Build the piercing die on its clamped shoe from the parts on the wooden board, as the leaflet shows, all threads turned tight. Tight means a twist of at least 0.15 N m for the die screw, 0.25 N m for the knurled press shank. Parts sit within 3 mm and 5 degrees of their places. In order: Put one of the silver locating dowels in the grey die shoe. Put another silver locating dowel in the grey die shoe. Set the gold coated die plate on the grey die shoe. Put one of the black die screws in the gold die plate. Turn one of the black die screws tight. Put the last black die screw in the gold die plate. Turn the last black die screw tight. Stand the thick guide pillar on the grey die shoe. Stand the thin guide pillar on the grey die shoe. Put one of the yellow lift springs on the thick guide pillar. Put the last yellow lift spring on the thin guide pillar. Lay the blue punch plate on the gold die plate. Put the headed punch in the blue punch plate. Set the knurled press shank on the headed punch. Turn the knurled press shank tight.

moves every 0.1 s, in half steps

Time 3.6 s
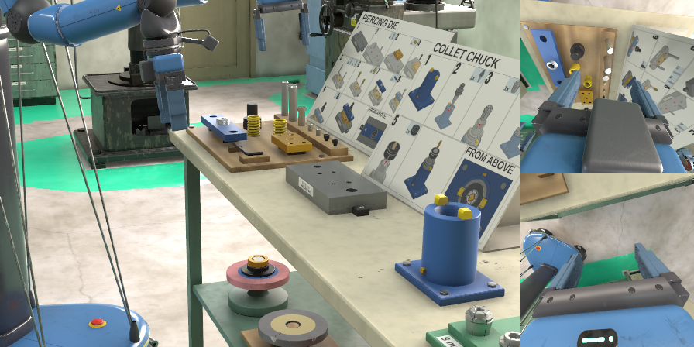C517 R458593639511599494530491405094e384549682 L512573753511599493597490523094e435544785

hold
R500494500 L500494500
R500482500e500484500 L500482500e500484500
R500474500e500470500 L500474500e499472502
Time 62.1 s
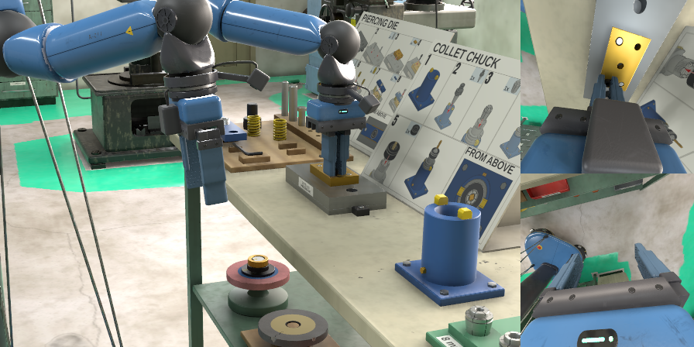C517 R480588522511599494530491405094e406544565 L531610619500600500595500530011e463532657

L500502500500610500500
L500502500500610500500
L500502500499612502500
L500502500499612502500
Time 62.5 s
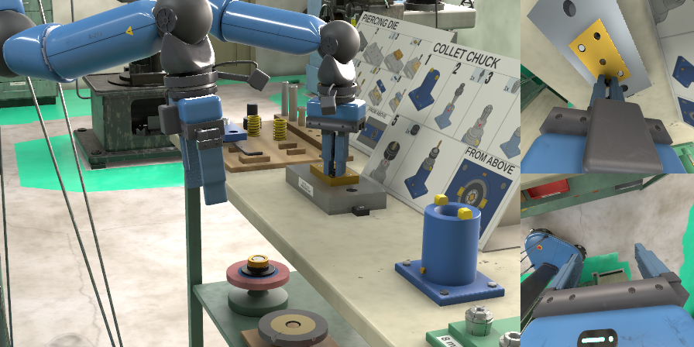C517 R480588522511599494530491405094e406544565 L531610619500600500586500449011e463532657

L500502500500610500500
L500502500500610500500
L500502500500610500500
L500502500500610500500
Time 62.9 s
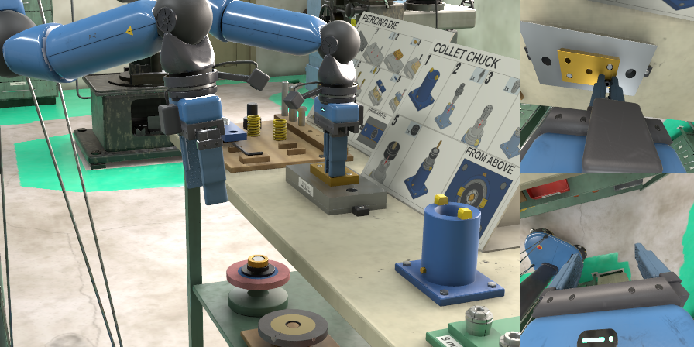C517 R480588522511599494530491405094e406544565 L531610620500600500520500402011e463532657

L500502500500610500500
L500502500500610500500
L500502500500610500500
L500502500500610500500
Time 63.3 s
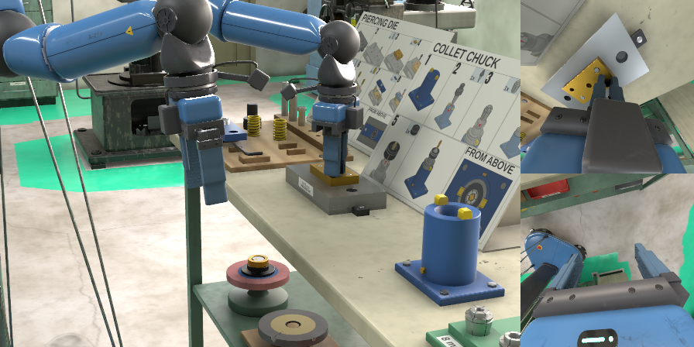C517 R480588522511599494530491405094e406544565 L531610620500600500441500419011e463533657

L500502500500610500500
L500502500500610500500
L500502500500610500500
L500502500500612500500
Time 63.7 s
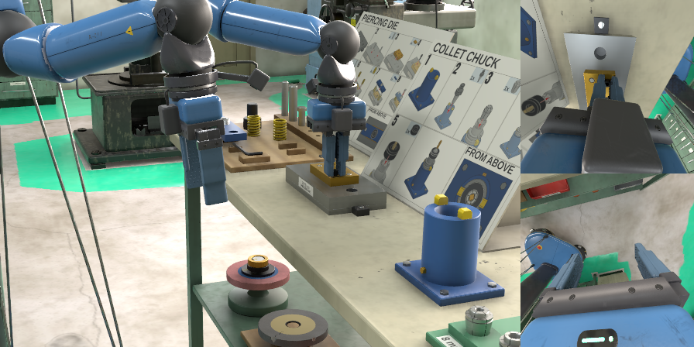C517 R480588522511599494530491405094e406544565 L531610620500600500400500490011e463533657

L500502500500610500500
L500502500500610500500
L500502500500610500500
L500502500500610500500
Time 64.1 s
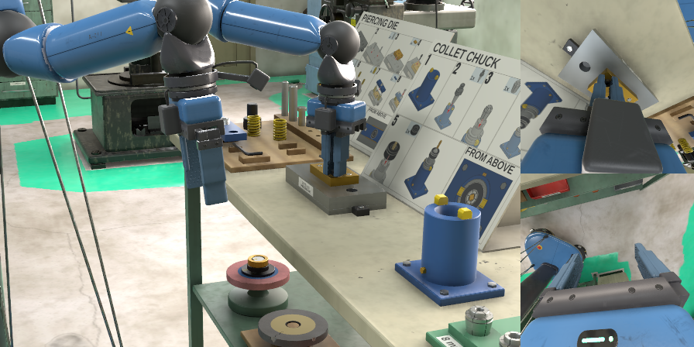C517 R480588522511599494530491405094e406544565 L531610619500600500426500567011e463533657

L500502500500610500500
L500502500500610500500
L500502500500610500500
L500502500500602500510
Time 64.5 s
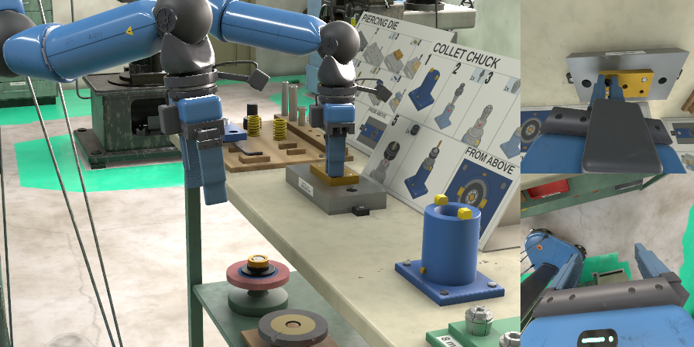C517 R480588522511599494530491405094e406544565 L531610619500600500500500600011e463533657

L500502500500564500500
L500502500500524500500
hold
hold
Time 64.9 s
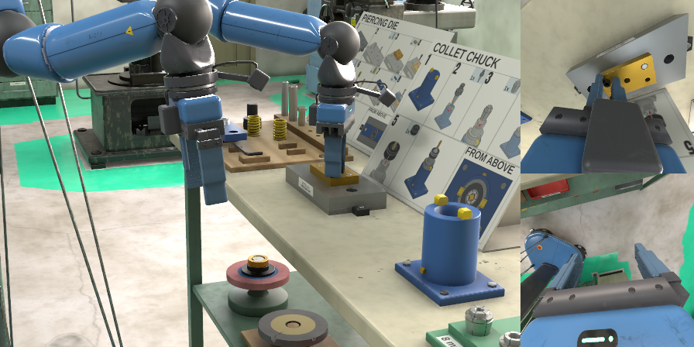C517 R480588522511599494530491405094e406544565 L531610620500600500529500596021e463533657

hold
L500498500500492500500
L500498500500452500500
L500500500500412500500
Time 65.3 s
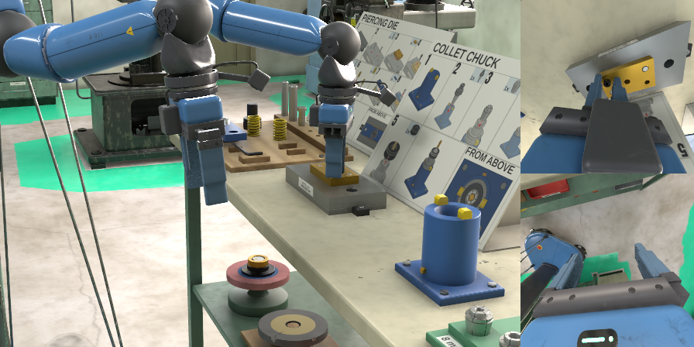C517 R480588522511599494530491405094e406544565 L531610619500600500522500598021e463532657

L500500500500394500500
L500498500500390500500
L500498500500392500500
L499500502500392500500
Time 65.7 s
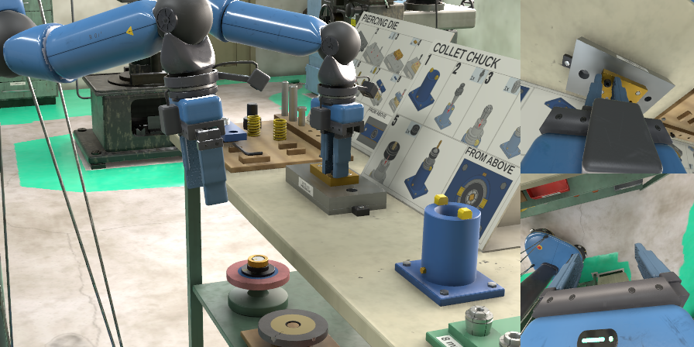C517 R480588522511599494530491405094e406544565 L531610619500600500437500578021e463532657

L499500502500390500500
L500500500500390500500
L500498500500390500500
L500498500500390500500
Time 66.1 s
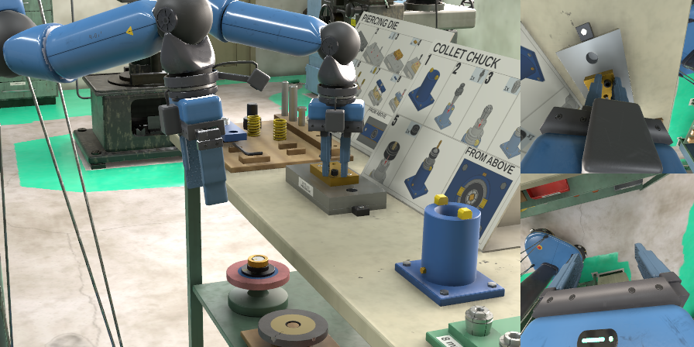C517 R480588522511599494530491405094e406544565 L531610619500600500400500505021e463533657

L500500500500392500500
L500500500500392500500
L498498499500390500500
L497498501499390502500
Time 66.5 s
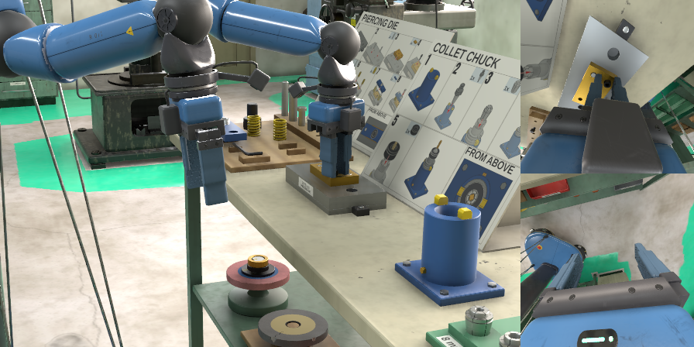C517 R480588522511599494530491405094e406544565 L531610619500600500429500429021e463533657

L499500502499390502500
L500500500500392500500
L500498500500392500500
L500498500500390500500
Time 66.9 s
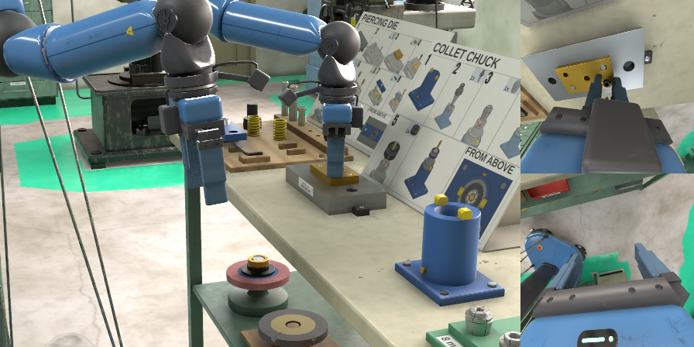C517 R480588522511599494530491405094e406544565 L531610619500600500505500400021e463533657

L500500500500390500500
L500500500500390500500
L500500500500390500500
L500498500500392500500
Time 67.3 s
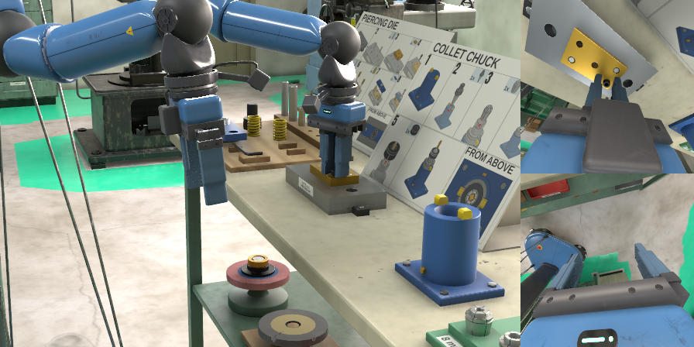C517 R480588522511599494530491405094e406544565 L531610619500600500578500437021e463532657

L499498502500392500500
L499500502500392500500
L500500500500390500500
L500498500500390500500
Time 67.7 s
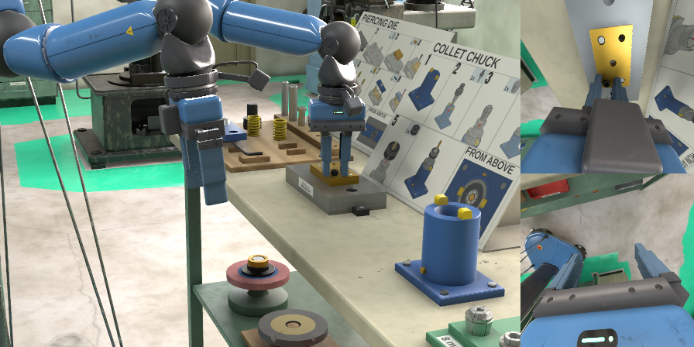C517 R480588522511599494530491405094e406544565 L531610620500600500599500515021e463532657

L498498499500390500500
L498500499500398500500
L500500500500438500500
L500500500500480500500
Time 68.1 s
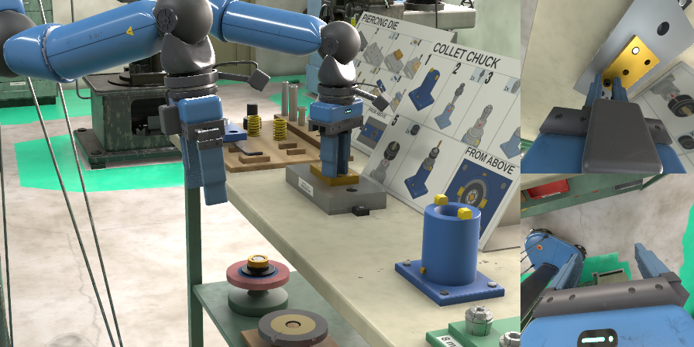C517 R480588522511599494530491405094e406544565 L531610619500600500567500575021e463532657

hold
L500498500500500500479
hold
hold
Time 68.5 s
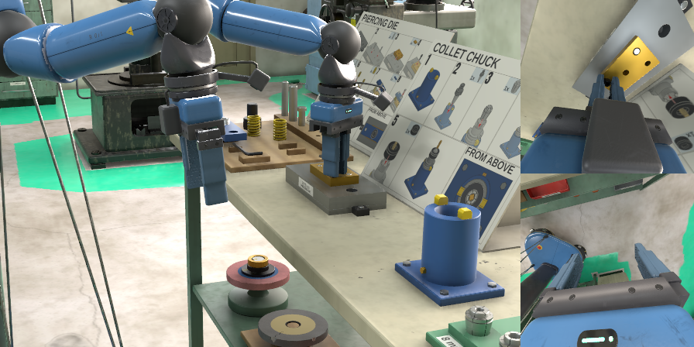C517 R480588522511599494530491405094e406544565 L531610619500600500565500576013e463532657

hold
hold
hold
L499500502500546500500
L499500502500594500500
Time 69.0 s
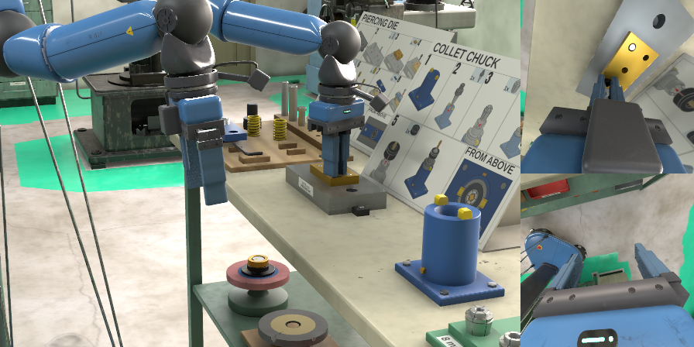C517 R480588522511599494530491405094e406544565 L531610619500600500582500557012e463532657

L499500502500608500500
L499500502500608500500
L499500502500610500500
L502500501500610500500
